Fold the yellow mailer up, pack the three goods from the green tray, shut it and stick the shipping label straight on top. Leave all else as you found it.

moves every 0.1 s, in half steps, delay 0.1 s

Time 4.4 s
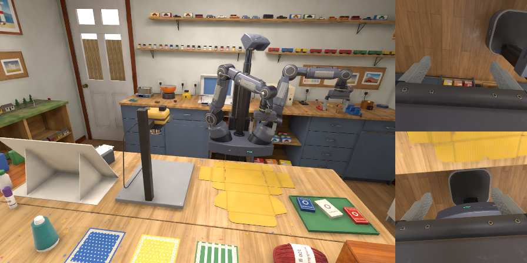C523 R589610505500600500401500511110e542534566 L725591566500600499400500507110e656535603

R416514431 L424512425494474499460
R418514431496500498500 L426514426494472499460
R420514429496500498500 L426514424494472499460
R422514431494500498500 L426514426492472501460
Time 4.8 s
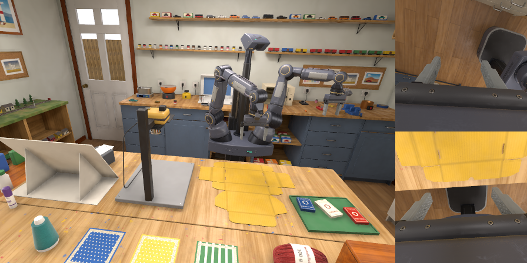C523 R572613490502600497401502511110e537535560 L710595550502600496401501487060e652535607

R419514433494502498500 L426514426492472501460
R417514433 L424514425494472501460
R421516433496500498500 L428514426494474499469
R422516431496500498500 L428514426492474499500
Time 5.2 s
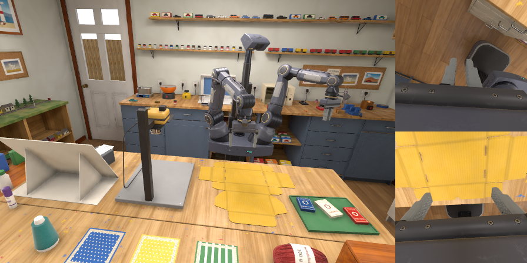C523 R555617475504600495401504511110e532539551 L694598533503600491406500467002e652535605

R423514433494500498500 L428514428492474499500
R421516435494500498500 L426514428494472501500
R421518435494500498500 L428512426494472501500
R427516440 L428514428494474499500
